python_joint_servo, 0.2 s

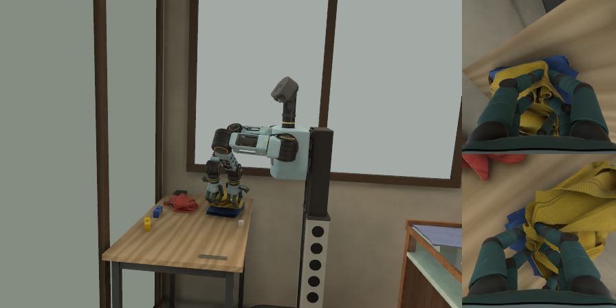R joints 93 24 -122 100 85 -78 -157, 414 -154 872, -4 -34 -94, -58 -76 29, 1, tips 19 -19 129, 19 -2 129, -19 6 132, -19 -10 132. L joints 96 -5 -124 100 -93 36 170, 306 -138 872, -4 -34 -94, 43 84 -32, 0, tips 18 17 129, 19 1 130, -19 -3 131, -19 7 132. Torso joints 750. Base. Camera 163 1735 1450, 9 -98 -16, -99 -10 4
right.servo_j([1.630, 0.414, -2.138, 1.752, 1.478, -1.370, -2.736])
right.gripper.move(0.001)
right.move_thumb(0.019, -0.019, 0.129)
right.move_index(0.019, -0.002, 0.129)
right.move_middle(-0.019, 0.006, 0.132)
right.move_ring(-0.019, -0.010, 0.132)
left.servo_j([1.679, -0.091, -2.157, 1.743, -1.627, 0.621, 2.962])
left.gripper.move(0.000)
left.move_thumb(0.018, 0.017, 0.129)
left.move_index(0.019, 0.001, 0.130)
left.move_middle(-0.019, -0.003, 0.131)
left.move_ring(-0.019, 0.007, 0.132)
torso.move(0.750)
base.move(0.000, 0.000, 0.000)

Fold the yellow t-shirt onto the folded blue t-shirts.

right.servo_j([1.626, 0.430, -2.144, 1.756, 1.475, -1.325, -2.760])
right.gripper.move(0.000)
right.move_thumb(0.018, 0.002, 0.119)
right.move_index(0.019, -0.032, 0.104)
right.move_middle(-0.019, -0.031, 0.103)
right.move_ring(-0.019, 0.029, 0.104)
left.servo_j([1.678, -0.118, -2.167, 1.724, -1.622, 0.647, 2.959])
left.move_thumb(0.019, -0.006, 0.119)
left.move_index(0.019, 0.032, 0.103)
left.move_middle(-0.019, 0.032, 0.103)
left.move_ring(-0.019, -0.030, 0.103)
